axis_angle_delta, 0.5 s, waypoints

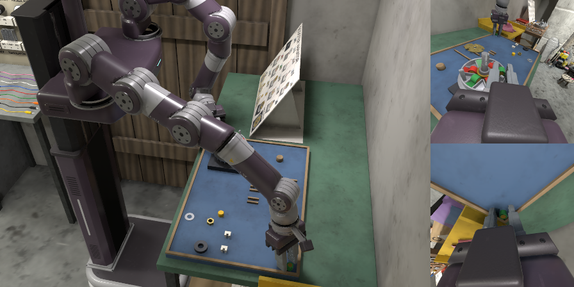R 622 -377 886, 13 -11 -98, 64 77 0, 28. L 361 -11 967, 49 -85 -18, -87 -50 1, 17. Base. Camera 601 -1057 1849, -18 74 -65, 98 22 -2

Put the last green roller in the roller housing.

right position: 0.0 0.0 0.0; rotation: 0.29 0.93 0.20 0.1; gripper: 1.0
left position: 0.0 0.0 0.0; gripper: 0.9
base: 0.0 0.0 0.0
